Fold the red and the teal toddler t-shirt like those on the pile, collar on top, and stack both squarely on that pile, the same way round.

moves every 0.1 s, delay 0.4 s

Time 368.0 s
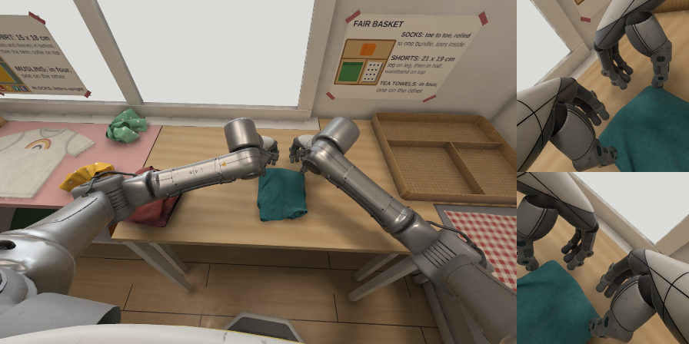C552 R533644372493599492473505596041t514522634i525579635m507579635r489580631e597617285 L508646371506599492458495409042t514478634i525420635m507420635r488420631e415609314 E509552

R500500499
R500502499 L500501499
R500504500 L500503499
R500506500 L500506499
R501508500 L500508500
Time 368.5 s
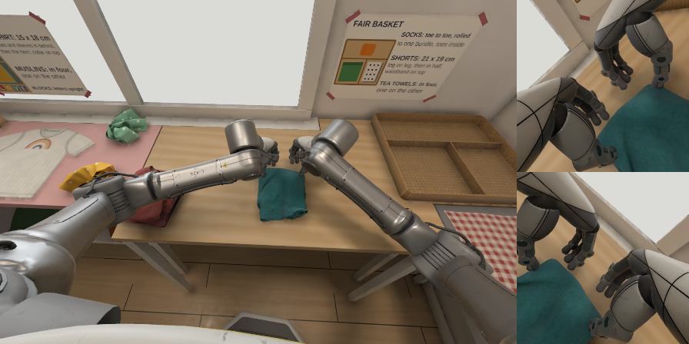C552 R533645372493600493473505596041t514522634i525579635m507579635r489580631e597618285 L508647371506599492458495409042t514478634i525420635m507420635r488420631e415609314 E509552

R501509500 L500509501
R500509500 L500508503
R500508500 L501506505
R501508500 L502506507
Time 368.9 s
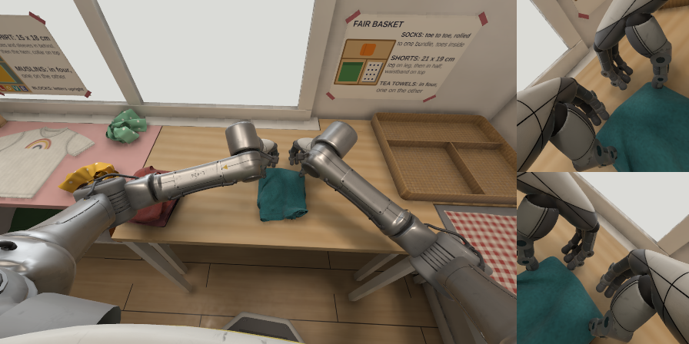C552 R533648373493599493473505596041t514522634i525579635m507579635r489580631e597618284 L508649371506599492458495409042t514478634i525420635m507420635r488420631e416610314 E509552

R501507499 L502505508
R501506499 L501505506
R500506499 L501505503e502498503
R500506499 L500505501
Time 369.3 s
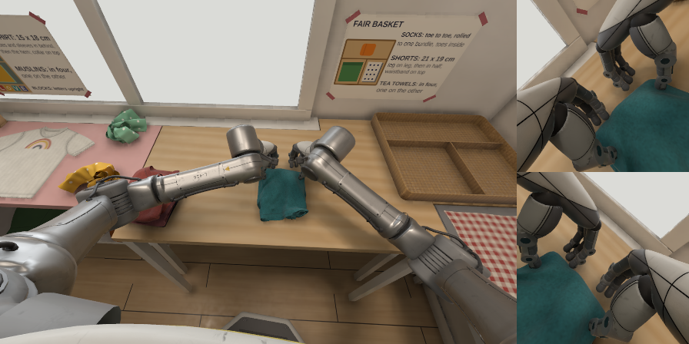C552 R534652373493599493473505596041t514522634i525579635m507579635r489580631e596619283 L509653374506599492458495409042t514478634i525420635m507420635r488420631e416611313 E509552

R500506499 L500505500
R500505499 L500505499
R500504499 L500504500
R500504499 L500504500t500500501
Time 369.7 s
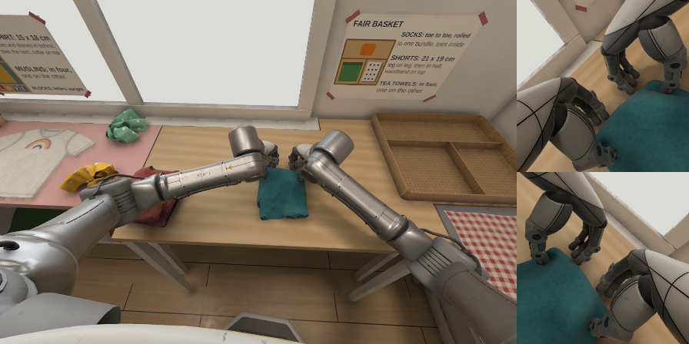C552 R534655373493599493473505596041t514522634i525579635m507579635r489580631e596620282 L509656376506599492458495409042t514478634i525420635m507420635r488420631e418611314 E509552

hold
hold
R501503498t500501500i500499500r500499500 L499503498t500499500
R501503497t501504500i500496500m500496500r500496500 Lt501495500i500503500m500504500r500504500
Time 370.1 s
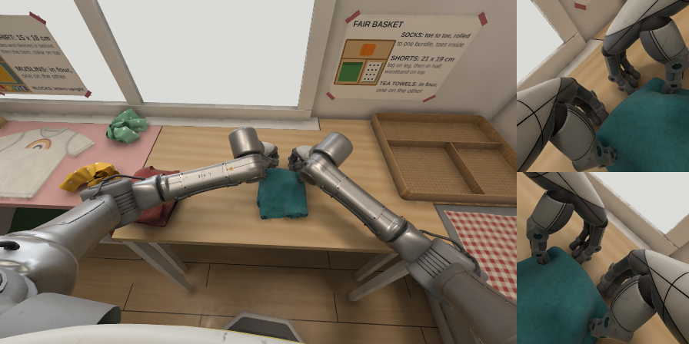C552 R534657374493600493473505596041t514522634i525579635m507579635r489580631e596621282 L509657377506599492458495409042t514479634i525420635m507420635r488420631e418611314 E509552

R501503497t501505500i500495500m500495500r500495500 L499503497t501495500i500504501r500505500
R501503497i500495500r500495500 L499503497t501495500m500504500r500505500
R501503497i500495500m500495500r500495500 L499503497t501495500i500504500m500504500r500505500
R500503497t501503500i500495500m500495500r500495500 L499503497t501495500i500506500m500504501r500505500
R500503497t500503500i500495500m500495500r500495500 L499503497i500506500m500504500r500505500
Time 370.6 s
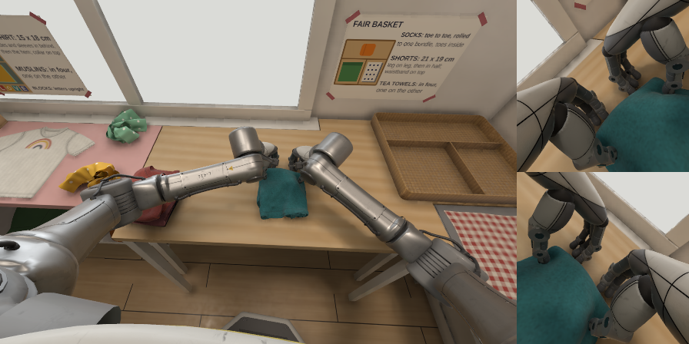C552 R534657373493599493473505596039t514523634i525578635m507579635r489579631e596621282 L509657377505599491458494409041t514478634i525421635m507421635r488421631e418611315 E509552

R500503497t500503500i500495500m500495500r500495500 L499503497t501495500i500506500m500505500r500505500
R501503496t500503500i500495500m500495500r500495500 L499503497t501495500i500507500m500506500r500505500
Rt501503501i500494500m500495500r500495500 L499503497t501495500i500507500r500505500
R500503497t500503501i500494500m500495500r500495500 L500503497t501494500i500507500m500506500r500505500
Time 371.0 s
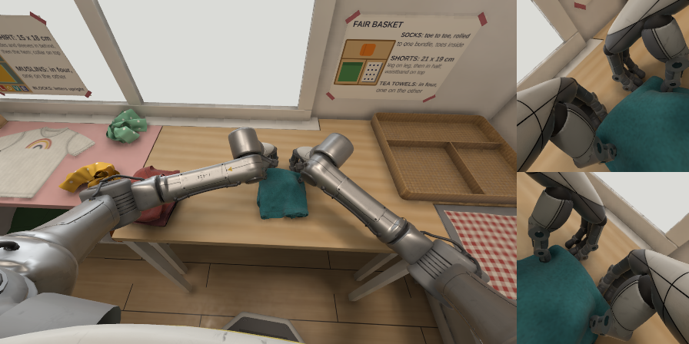C552 R534657373493600493473505596030t515526634i525572635m507572635r489572631e596621282 L509657376505599491458494409031t515474634i525426636m506427635r488428631e418611314 E509552

R500503497t501504500i500493499m500495500r500495500 L500503497t501494500i500508500m500506500r500505500
R500504496t501505500i500493499m500495500r500495500 L499504497t501494499i500508499m500506499r500505500
R501504496t501506500i499493499m500495500r500495500 L499504497t501495500i500509499m500506500r500505500
R501503496i499493500m500494500r500495500 L499504496t500498500i500509499m500506500r500505500
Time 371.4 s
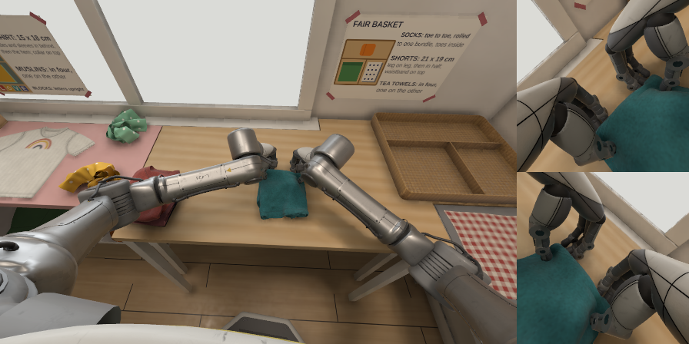C552 R535657372493600493473505596021t515529634i525566636m507566635r489566631e597621281 L508657375505599491458494409022t515471635i525434636m506432636r488434631e417611314 E509552

Rt501506500i499493499m500494499r500494500 Li499508498m500506500r500505500
R500504497t501506500i499491498m500493499r500494500 L498504497t500499499i499507498m500507499r500505500
R500504496t500502499i499495498m500493499r500495500 L498504496i499503499m500507499r500505500
Rt501510497i498492497m499496498 Lt501489498i498506498m500504498r500504500
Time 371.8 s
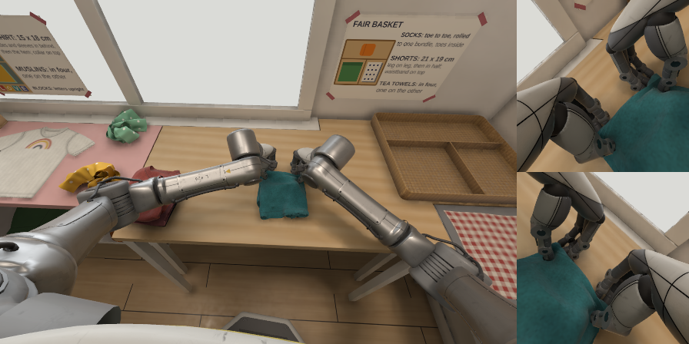C552 R535657371493600493473505596012t516533634i526561636m507561636r489559632e597622281 L508657375506599492458495409012t515468635i526441637m507439636r488440631e417612313 E509552

Rt503528490i496482493m499491495 Lt503472491i495515493m499507495
R501504498t506542480i494474488m499487492 Lt506458481i493523488m499511492
Rt506546476i492473486m499485491 Lt506454477i494527486m499514492
Rt506544476i491474487 Lt506456477i496527485
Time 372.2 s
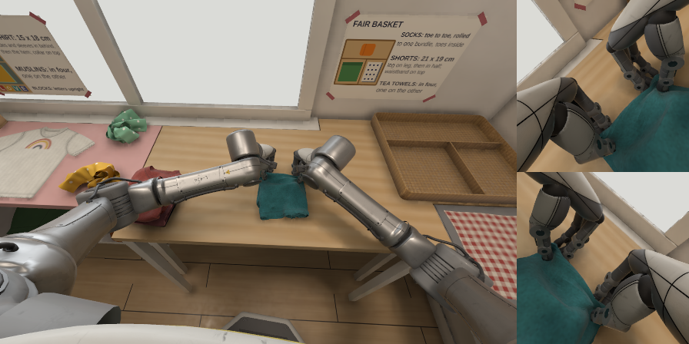C552 R535657370493599493473505596007t516535635i526558637m507557637r489553632e597622280 L508657374506599492458495409008t515469635i526446636m507444637r488446632e416612313 E509552

Rt506544476i492473486 Lt506456477
Rt506543477 Lt506455477i492526486m496514493
Rt506543477i492472486 Lt506455477
R501503499t506544477m502484492 Lt506455477
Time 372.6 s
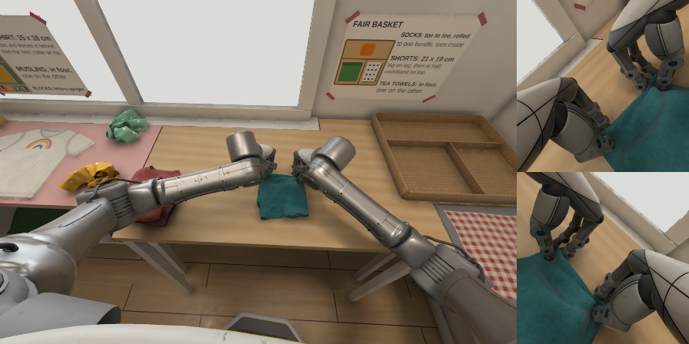C552 R535657370493599493473505596003t516538634i526556636m509557637r489551632e597622280 L508657374506599492458495409004t516465634i524446636m509444635r488448632e416612313 E509552

R501501498t506544477 L499501498t506455477m495516492
R501497498t506544476m502483491 L499497498t506455477
R501492497t506544476i491472485 L499492497t506455477
R501486497t506544476 L499486496t506454476
R500481496t506544476e505493507 L499481496t506454476m495517491
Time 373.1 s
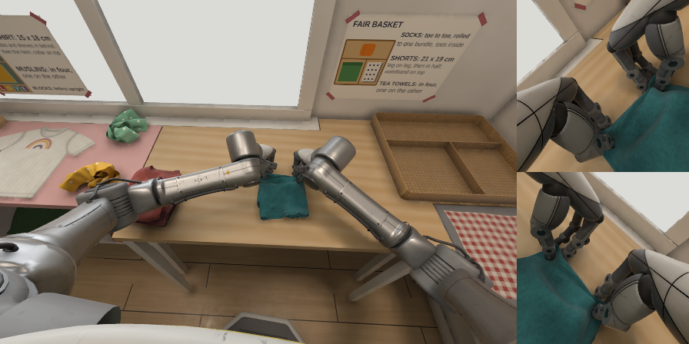C552 R535657370493599493473505596002t517539634i526556636m503557636r489551632e597622280 L508657374506599492459495409003t516464634i526447636m510444636r488448632e416612313 E509552

R500479496t506544476 L498479497t506454476i491526486
R500478496t506544476 L499478497t506454476
R499477496501500500500t506544476 L499476496501500500500t506454476
R499474496502500500500t506544476 L499474495502500500500t506454476
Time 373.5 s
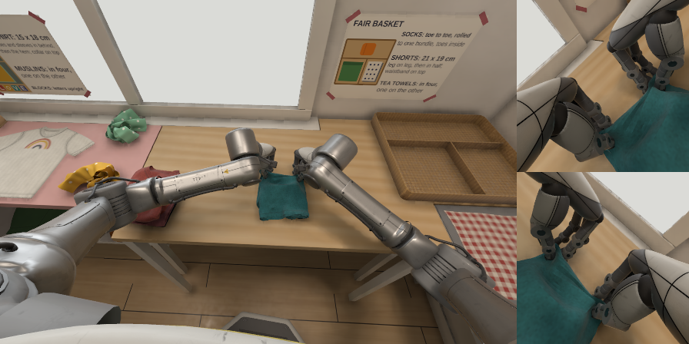C552 R535653369493599493473505596002t517539634i527556636m505558637r489551632e598621279 L508654372506599492459495409003t516464634i526447636m510444636r488448632e415611312 E509552

R499472495502500499500t506544476 L498473495503500500500t506454476
R499472495502500499500t506544476 L498472495503500500500t506454476e495488507
R498471495503500499500t506544476m500482490 L497471496502501500500t506454476
R498471497503500500500t506544476 L498470497502501499500t506454476
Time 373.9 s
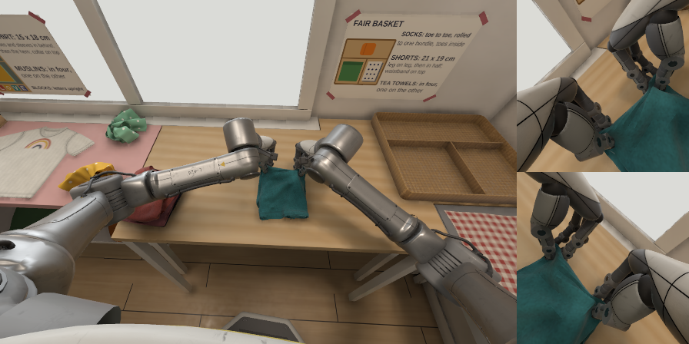C552 R534644368493600494473504596002t517539634i527556636m506558637r489551632e600619282 L507644371506600493459496409003t516464634i526446636m509444637r488449632e414608315 E509552

R499471498503500500500t506544476 L498471498503500499500t506454476
R499471501504499499500t506544476 L498471501505500500500t506454476
R498475502505499499500t506544476 L498475502505500500500t506454476
R499485501t506544476 L499486501t506454476
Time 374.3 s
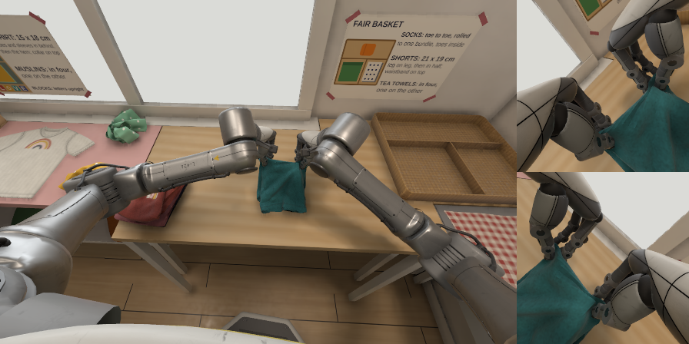C552 R534632366494600498474500596001t517539634i527556636m505558637r489551632e601616284 L507632370506600497459500409003t516464634i526446636m509444637r488449632e412604317 E509552

Rt506544476 Lt506454476
Rt506544476 L500499499t506454476
Rt506544476 L500499499t506454476
Rt506544476 Lt506454476
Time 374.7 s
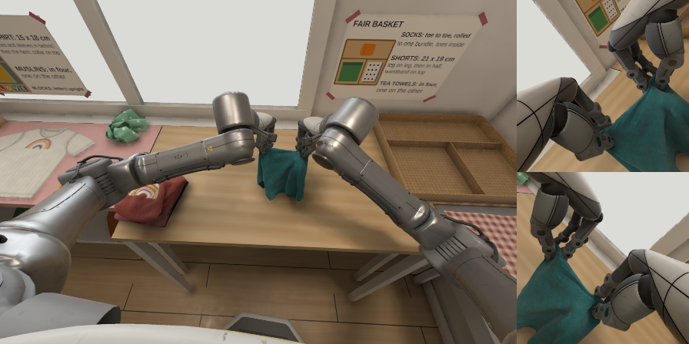C552 R533620367494600504473494596001t517539634i527556636m504558637r489551632e601613288 L506620370507600503459506409003t516463634i526446636m509443637r488449632e411600320 E509552

Rt506544476 Lt506454476
Rt506544476 Lt506454476
Rt506544476 Lt506454476
Rt506544476 Lt506454476
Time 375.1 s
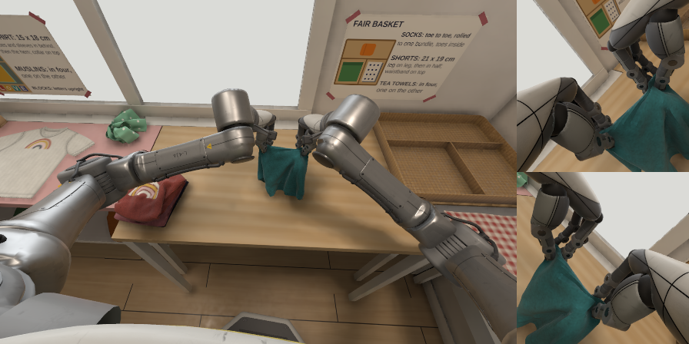C552 R533619367494600505473494596001t517539634i527556636m504558637r489551632e601613289 L506619371507600503459506409003t516463634i526446636m509443637r488449632e411600320 E509552

Rt506544476 Lt506454476
Rt506544476 Lt506454476
Rt506544476 Lt506454476
Rt506544476 Lt506454476
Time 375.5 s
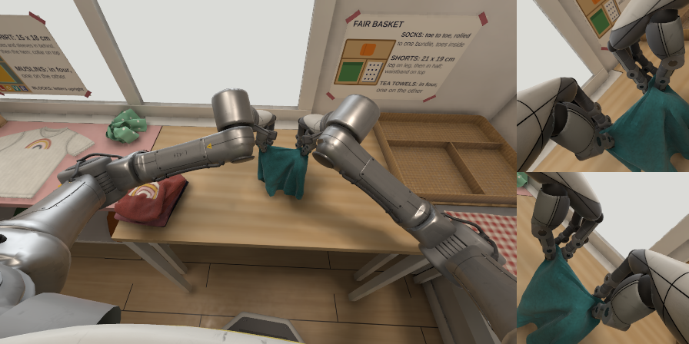C552 R533619367494600505473494596001t517539634i527556636m504558637r489551632e601613289 L506619371507600503459506409003t516463634i526446636m509443637r488449632e411600320 E509552

Rt506544476 Lt506454476
Rt506544476 Lt506454476
Rt506544476 Lt506454476
Rt506544476 Lt506454476
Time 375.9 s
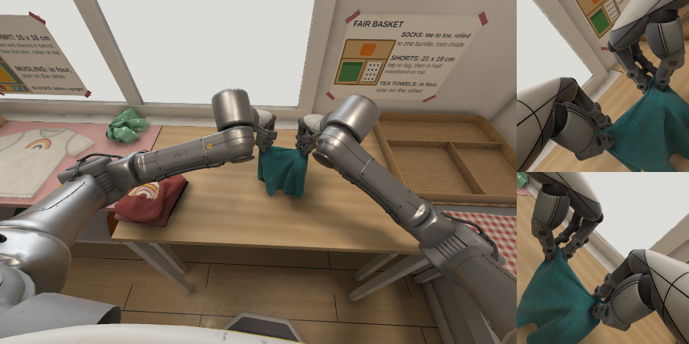C552 R533619367494600505473494596001t517539634i527556636m504558637r489551632e601613289 L506619371507600503459506409003t516463634i526446636m509443637r488449632e411600320 E509552

Rt506544476 Lt506454476
Rt506544476 Lt506454476
Rt506544476 Lt506454476
Rt506544476 Lt506454476
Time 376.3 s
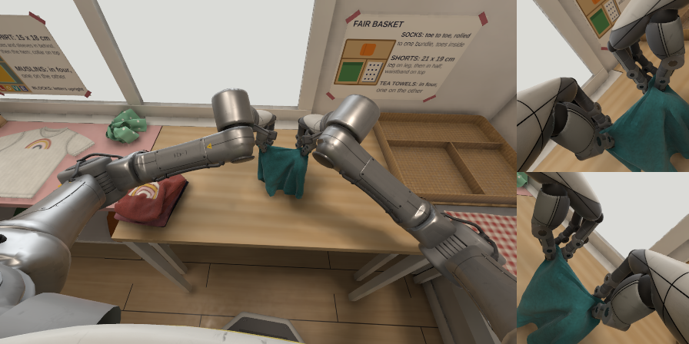C552 R533619367494600505473494596001t517539634i527556636m504558637r489551632e601613289 L506619371507600503459506409003t516463634i526446636m509443637r488449632e411600320 E509552

Rt506544476 Lt506454476
Rt506544476 Lt506454476
Rt506544476 Lt506454476
Rt506544476 Lt506454476
Rt506544476 Lt506454476
Rt506544476 Lt506454476
Rt506544476 Lt506454476
Rt506544476 Lt506454476
Rt506544476 Lt506454476
Rt506544476 Lt506454476
Rt506544476 Lt506454476
Rt506544476 Lt506454476
Rt506544476 Lt506454476
Rt506544476 Lt506454476
Rt506544476 Lt506454476
Rt506544476 Lt506454476
Rt506544476 Lt506454476
Rt506544476 Lt506454476
Rt506544476 Lt506454476
Rt506544476 Lt506454476
Rt506544476 Lt506454476
Rt506544476 Lt506454476
Rt506544476 Lt506454475m496518490
Rt506544476 Lt506454475
Rt506544476 Lt506454476
Rt506544476 Lt506454476
R500494501501500499500t506544476 L499493501502500500500t506454476
R499482505504500499500t506544476 L498482505504500499500t507454476
R498473509506500499500t506544476 L497473509505501499500t506454475
R497471512506500499500t506544476 L497472512506500499500t506454475
R497473513506500499500t506544476 L497473513506500499500t506454475
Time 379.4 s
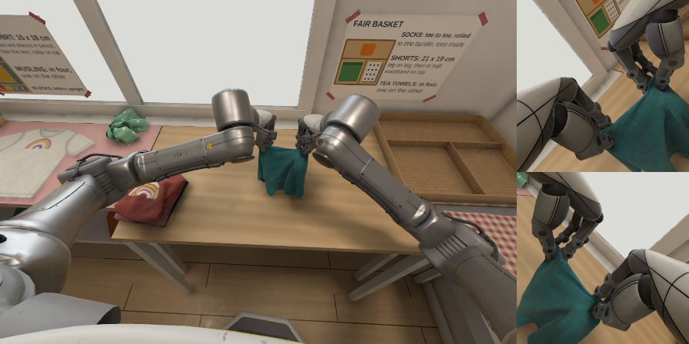C552 R533619367494600505473494596001t517539634i527556636m504558637r489551632e601613289 L506619371507600503459506409002t516463635i526446636m509443637r488449632e411600320 E509552

R497475513506500499500t506544476 L496474513507500499500t506454475
R496476513507500499500t506544476 L495476514507500499500t506454475
R495477514508500499500t506544476 L495478515507500499500t506454475e495488505
R495479517508500499500t506544476 L494479517508500499500t506454475
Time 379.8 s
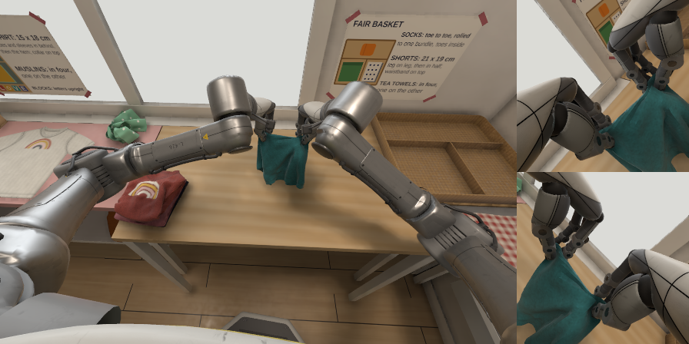C552 R532610371496599512473487596001t517540634i527556636m504558637r489551632e600609294 L505610375508599511459513410002t516463634i526446636m509443637r488449632e411596323 E509552

R494480519508500499500t506543476 L493480519508500499500t506454475
R493482519507500499500t506543476 L493481519508500499500t506454475
R493483519507500499500t506543476 L493483519508500499500t506454476
R495486517507500499500t506543476 L493486517506500499500t506455476
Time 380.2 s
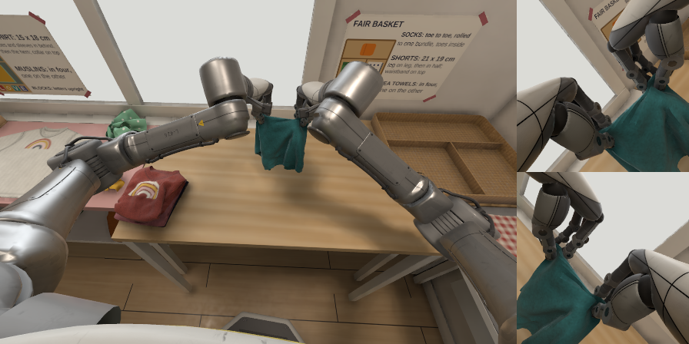C552 R530599378497598522473478594001t517540634i527557636m504558637r489551632e598604299 L503600382510597520459522412002t516463634i526446636m509443637r488449632e410591325 E509552

R496490513506500500500t506543476 L495490513505500499500t506455476m496519490
R497494508t506543476 L497494508t506455476
Rt506543476 L499497503t506455476
R501498499501500500500t506543476 Lt506455476
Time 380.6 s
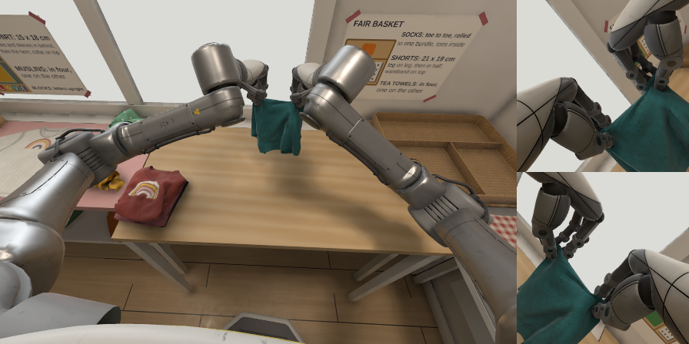C552 R527591387499595532473469591001t517540634i527557637m504558637r489551632e594599304 L500592391511594531460533415002t516463634i526446636m509443637r488449632e408587326 E509552

Rt506543476 Lt506455475
Rt506543476 Lt506455475
Rt506543476 Lt506455475
Rt506543476 Lt506455476 B499503500
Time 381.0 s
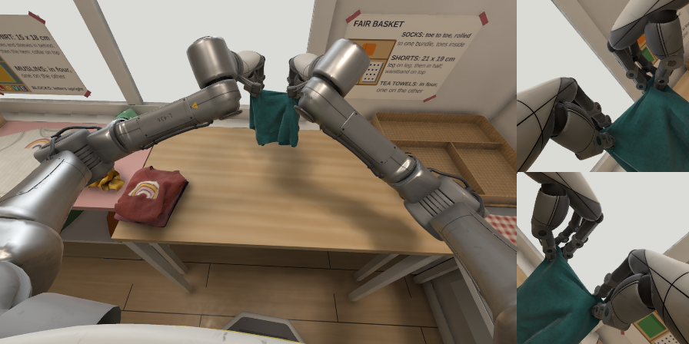C552 R526589392499593536473465590001t517540634i527557637m504558638r489551632e592598306 L499589396512593535460537416002t516463634i526445636m508443638r488449632e407586326 E509552

Rt506543476 Lt506455476 B497510499
Rt506543476 Lt506455476 B495519498
Rt506543476 Lt506455475 B492528498
Rt506543476 Lt506455475 B489537497
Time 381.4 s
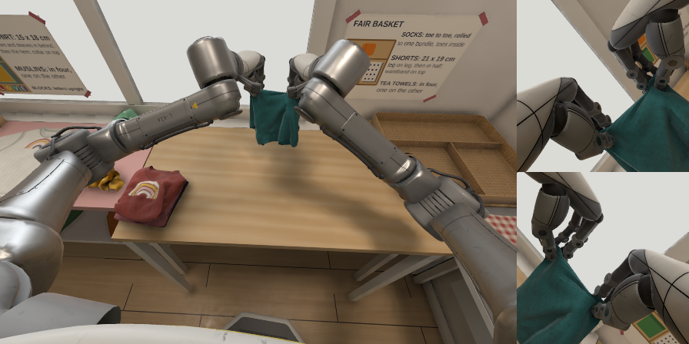C552 R526589392499593537473465589001t517540634i527557637m504558638r489551632e593598305 L499589396512593535460537416002t516463634i526445636m508443638r488449632e407587326 E509552

Rt506543476 Lt506455475 B487545496
Rt506543476 Lt506455476 B485552496
Rt506543476 Lt506455476 B484557495
Rt506543476 Lt506455475 B483561495
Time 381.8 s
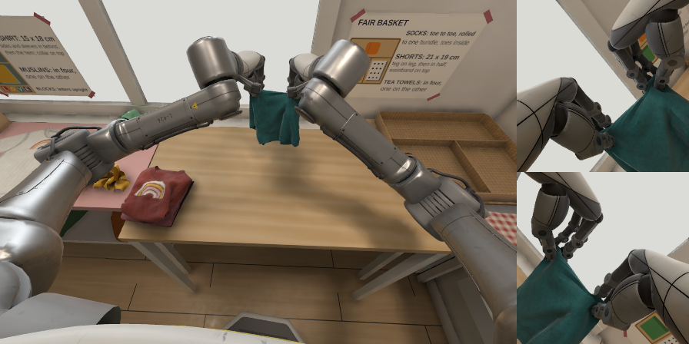C552 R526589392499593537473464589001t517540634i527557637m504558638r489551632e591598305 L498589396511593535460537416002t516463634i526445636m508443638r488449632e405586326 E509552

Rt506543476 Lt506455475 B482564495
Rt506543476 Lt506455475 B482565495
Rt506543476 Lt506455476 B482565495
Rt506543476 Lt506455476 B482563495
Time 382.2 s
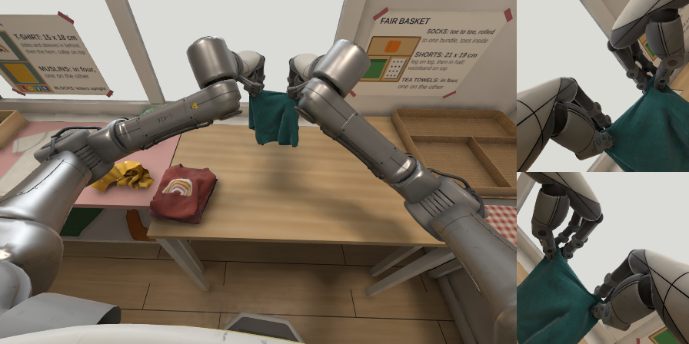C552 R526589392499593537473464589001t517540634i527557637m504558638r489551632e592598305 L499589396511593535460537416002t516462634i526445636m508443638r488449632e407587326 E509552

Rt506543476 Lt506455475 B483559495
Rt506543476 Lt506455475 B485555495
Rt506543476 Lt506455475 B486549496
Rt506543476 L502499499t506455476 B488541497
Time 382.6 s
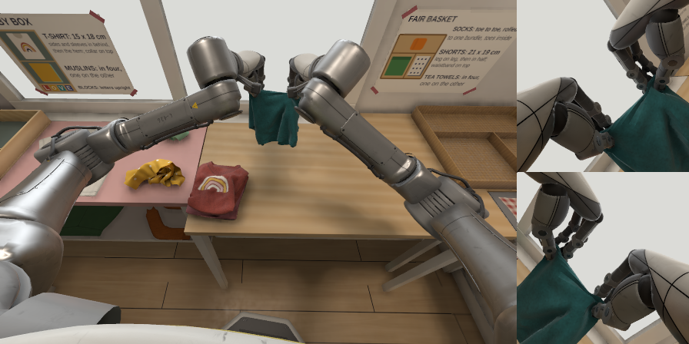C552 R526589392499593537473465589001t517540634i527557637m504558638r489551632e593598306 L499589396512593535460537416002t516462634i526445636m508443638r488449632e407587326 E509552

Rt506543476 Lt506455476 B491533498
Rt506543476 Lt506455475 B493524498
Rt506543476 Lt506455475 B496515498
Rt506543476 Lt506455475
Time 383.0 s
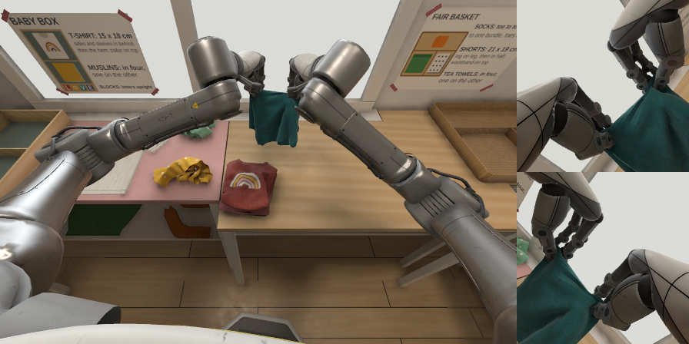C552 R526589392499593537472465589001t517540634i527557637m504558638r489551632e594598306 L499589396512593535460537416002t516462634i526445636m508443638r488449632e408587326 E509552

Rt506543476 Lt506455476
Rt506543476 Lt506455476
Rt506543476 Lt506455475
Rt506543476 Lt506455475
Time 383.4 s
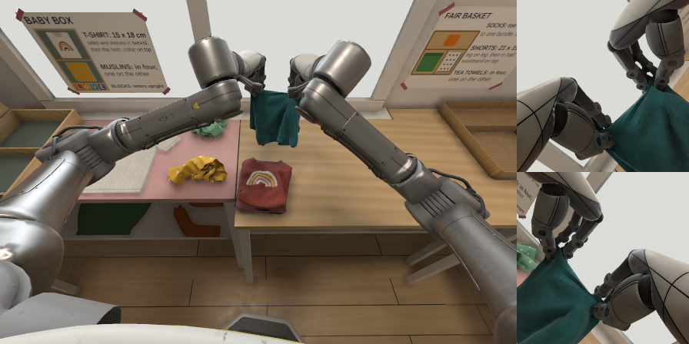C552 R527589392499593537473465589001t517540634i527557637m504558638r489551632e594598305 L500589396512593535460537416002t516462634i526445636m508443638r488449632e409587326 E509552

Rt506543476 Lt506455475
Rt506543476 Lt506455476
Rt506543476 Lt506455476
Rt506543476 Lt506455475
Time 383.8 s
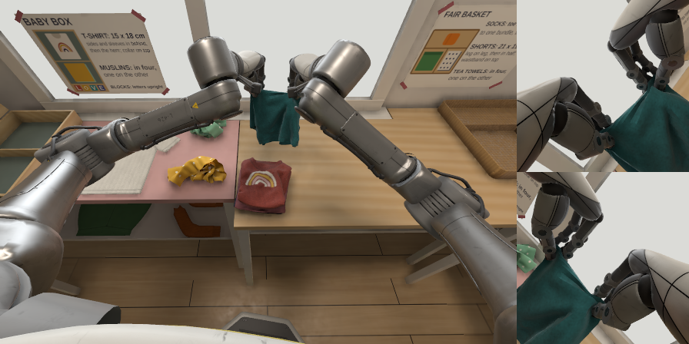C552 R526589392499593537473465589001t517540634i527557637m504558638r489551632e592598305 L499589396511593535460537416002t516462634i526445636m508443638r488449632e407587326 E509552

Rt506543476 Lt506455475
Rt506543476 Lt506455475
Rt506543476 Lt506455476
Rt506543476 Lt506455476
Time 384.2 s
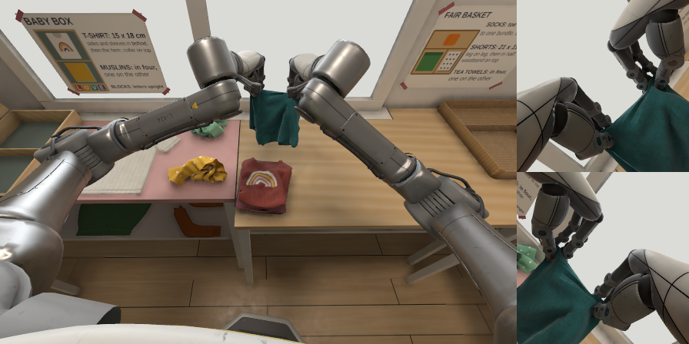C552 R526589392499593537473465589001t517540634i527557637m504558638r489551632e593598305 L499589396512593535460537416002t516462634i526445636m508443638r488449632e407587326 E509552

Rt506543476 Lt506455475
Rt506543476 Lt506455475
Rt506543476 Lt506455475
Rt506543476 Lt506455476
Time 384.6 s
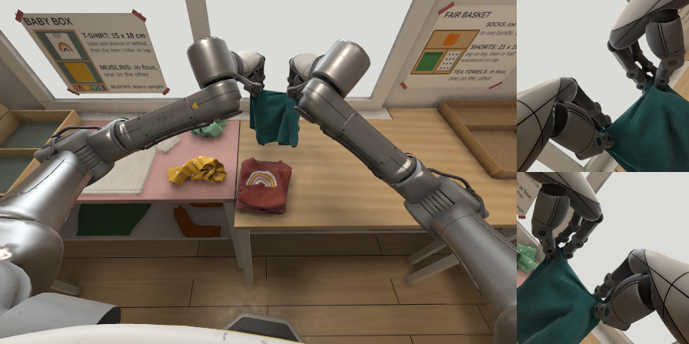C552 R526589392499593537473465589001t517540634i527557637m504558638r489551632e593598305 L499589396512593535460537416002t516462634i526445636m508443638r488449632e407587326 E509552

Rt506543476 Lt506455476
Rt506543476 Lt506455475
Rt506543476 Lt506455475
Rt506543476 Lt506455475
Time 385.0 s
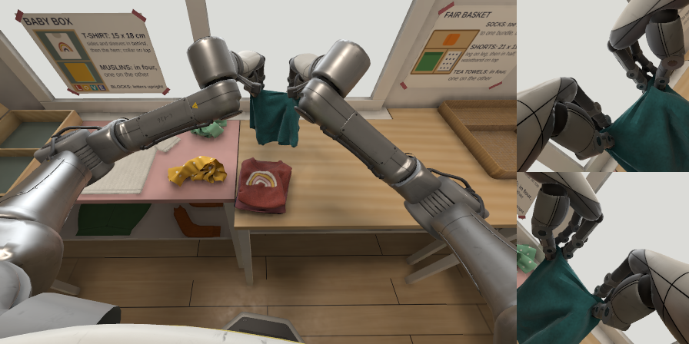C552 R526589392499593537473465589001t517540634i527557637m504558638r489551632e593598305 L499589396512593535460537416002t516462634i526445636m508443638r488449632e407587326 E509552

Rt506543476 Lt506455476
Rt506543476 Lt506455476
R500501501t506543476 L500501501t506455475
R500504504501500500500t506543476 L499503504501500500500t506455475
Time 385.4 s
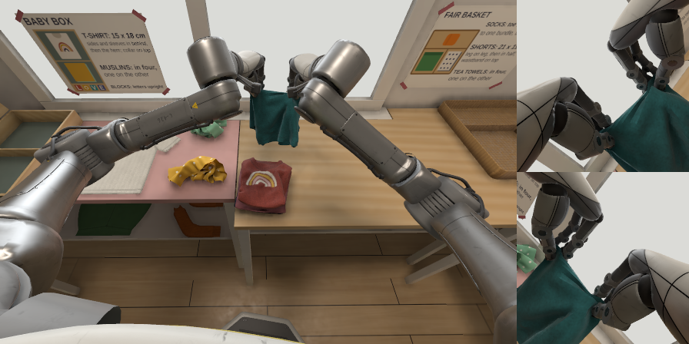C552 R526589392499593537473465589001t517540634i527557637m504558638r489551632e593598305 L499589396512593535460537416002t516462634i526445636m508443638r488449632e407587326 E509552

R500508508502499500500t506543476 L499507507502499500500t506455475
R499511511503499500500t506543476 L499511510503499500500t506455476
R499514512503499499500t506543476 L498514511503500499500t506455476
R499517511503499499500t506543476 L498516510504500499500t506455475
R499518507503499500500t506543476 L498517506504499500500t506455475
R499519503504499500500t506543476 L498518502503499500500t506455475
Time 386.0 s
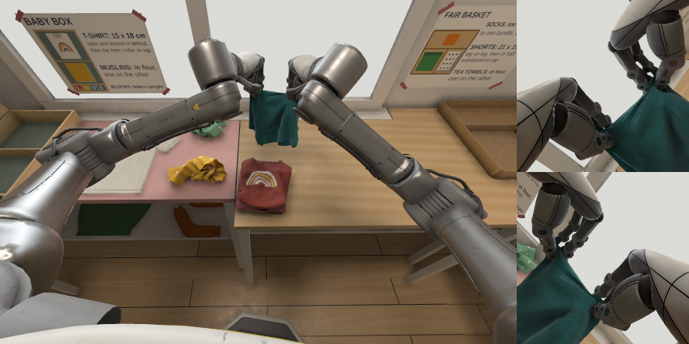C552 R526591394499593538472464589001t517540634i527557637m504558638r489551632e592599305 L499591398511593536460538416002t516462634i526445636m508443638r488449632e408588326 E509552

R499519501t506543476 L499519500503499499500t506455475
R499521499502499500500t506543476 L499520499503499499500t506455475
R499520499502499500500t506543476 L498519499502499500500t506455475
R500519499502499500500t506543476 L499519499502499500500t506455475
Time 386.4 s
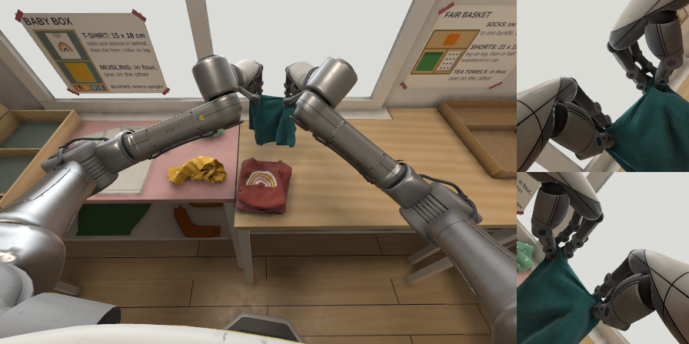C552 R525598400499591541470461587001t517540634i527557637m504558638r489551632e591602303 L498598403511591541461542418002t516462634i526445636m508443638r488449632e408593323 E509552

R500515499502499500500t506543476 L500516498t506455476e501509494
R501511498t506543476 L500511498t506455476e500505496
R500506498t506543476 L499506498501500500500t506455475e500503498
R500502499t506543476 Lt506455475
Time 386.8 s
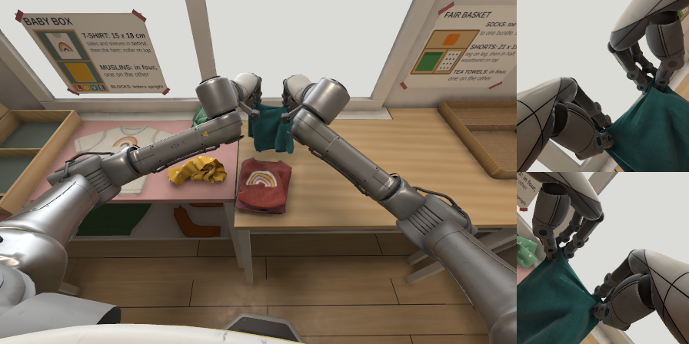C552 R524607400499590544469458585001t517540634i527557637m504558638r489551632e590607299 L497607403511589544463545419002t516462634i526445636m508443638r488449632e408599319 E509552

Rt506543476 Lt506455475
Rt506543476 Lt506455476
Rt506543476 Lt506455476
Rt506543476 Lt506455476
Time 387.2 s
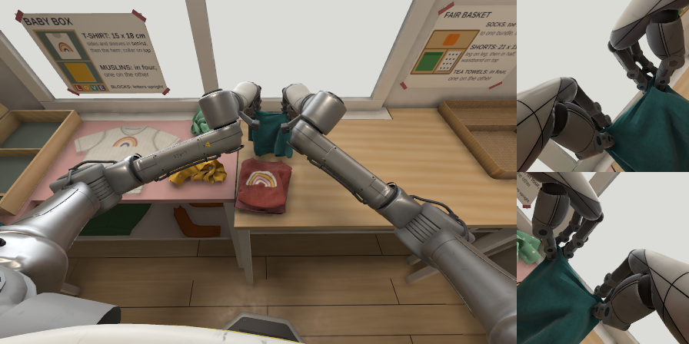C552 R524612400498589546468456584001t517540634i527557637m504558638r489551632e590610297 L497612403511588545464546419002t516462634i526445636m508443638r488449632e408602316 E509552

Rt506543476 Lt506455475
Rt506543476 Lt506455475
Rt506543476 Lt506455476
Rt506543476 Lt506455476
